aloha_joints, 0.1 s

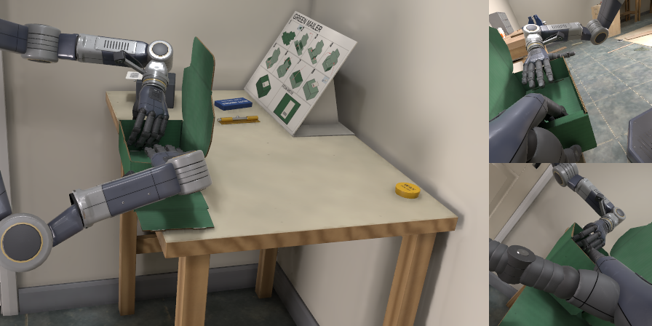R joints 48 40 -51 76 93 -86 -78, 497 -143 799, 10 44 -89, 8 89 45, 96, tips 122 1 31, 27 143 97, 4 153 102, -18 145 97, -37 124 85. L joints 23 73 -78 48 120 -93 -66, 499 74 829, -39 -11 -91, 9 98 -16, 11, tips 14 -34 123, 22 -59 124, 4 -62 123, -13 -62 121, -27 -64 109. Torso joints 470. Base. Camera 99 -1253 1389, 43 81 -40, 90 -43 9
[0.409, 1.280, -1.355, 0.838, 2.095, -1.618, -1.154, 0.12, 0.014, -0.034, 0.123, 0.022, -0.059, 0.124, 0.004, -0.062, 0.123, -0.013, -0.062, 0.121, -0.027, -0.064, 0.109, 0.846, 0.699, -0.887, 1.333, 1.625, -1.505, -1.362, 1.00, 0.122, 0.001, 0.031, 0.027, 0.143, 0.097, 0.004, 0.153, 0.102, -0.018, 0.145, 0.097, -0.037, 0.124, 0.085, 0.470, 0.000, 0.000, 0.000]

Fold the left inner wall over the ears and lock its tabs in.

[0.391, 1.271, -1.358, 0.800, 2.099, -1.632, -1.152, 0.00, 0.019, -0.063, 0.110, 0.021, -0.046, 0.119, 0.004, -0.061, 0.122, -0.012, -0.059, 0.120, -0.027, -0.062, 0.109, 0.847, 0.693, -0.889, 1.330, 1.621, -1.502, -1.372, 1.00, 0.122, 0.000, 0.031, 0.026, 0.143, 0.098, 0.005, 0.154, 0.102, -0.018, 0.145, 0.097, -0.035, 0.127, 0.081, 0.470, 0.000, 0.000, 0.000]
